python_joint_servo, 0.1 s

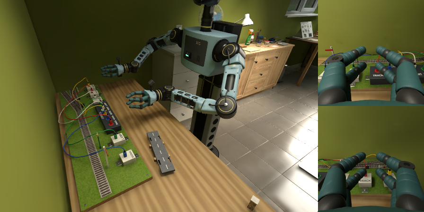R joints 21 69 -49 111 130 40 27, 594 -329 164, 100 1 0, 1 -100 -1, 19, tips 19 -17 132, 19 18 131, -19 17 131, -19 -17 131. L joints 34 36 -67 111 132 65 -3, 579 112 170, 100 1 4, 1 -100 -5, 18, tips 19 17 131, 19 -17 131, -19 -17 131, -19 17 131. Torso joints 680. Base. Camera 818 783 605, -43 -72 -55, -87 50 3
right.servo_j([0.360, 1.212, -0.859, 1.935, 2.270, 0.699, 0.476])
right.gripper.move(0.019)
right.move_thumb(0.019, -0.017, 0.132)
right.move_index(0.019, 0.018, 0.131)
right.move_middle(-0.019, 0.017, 0.131)
right.move_ring(-0.019, -0.017, 0.131)
left.servo_j([0.587, 0.637, -1.173, 1.940, 2.311, 1.140, -0.046])
left.gripper.move(0.018)
left.move_thumb(0.019, 0.017, 0.131)
left.move_index(0.019, -0.017, 0.131)
left.move_middle(-0.019, -0.017, 0.131)
left.move_ring(-0.019, 0.017, 0.131)
torso.move(0.680)
base.move(0.000, 0.000, 0.000)

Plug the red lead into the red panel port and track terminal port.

finish()
